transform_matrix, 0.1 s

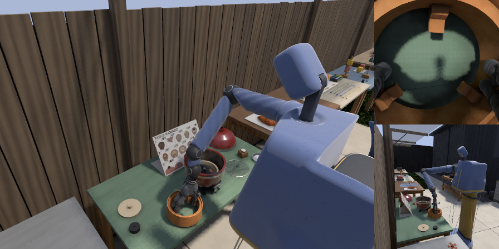R 539 44 63, 1 22 -97, 8 97 22, 127, tips 0 -76 181, 15 74 181, -15 74 181. Base. Camera -162 720 1211, 62 -59 -51, -68 -74 3
matrix: -0.997 0.082 0.015 0.539 0.083 0.971 0.224 0.044 0.004 0.224 -0.975 0.063; gripper: 0.127; thumb: 0.000 -0.076 0.181; index: 0.015 0.074 0.181; middle: -0.015 0.074 0.181
base: 0.000 0.000 0.000

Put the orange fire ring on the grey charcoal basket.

matrix: -0.997 0.082 0.015 0.539 0.083 0.971 0.223 0.044 0.004 0.224 -0.975 0.073; gripper: 0.152; thumb: 0.000 -0.117 0.159; index: 0.015 0.129 0.151; middle: -0.015 0.130 0.151
